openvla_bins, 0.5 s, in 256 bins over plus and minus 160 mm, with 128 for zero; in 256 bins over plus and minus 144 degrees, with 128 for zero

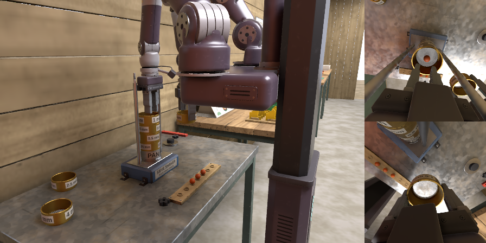R 20 -26 1099, 2 97 25, -41 -22 89, 81. L -115 -46 992, 1 97 24, 51 -21 83, 28. Base. Camera 1210, -2 -97 -24

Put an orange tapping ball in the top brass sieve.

116 120 106 128 128 128 187 126 167 65 128 137 130 198 128 128 128
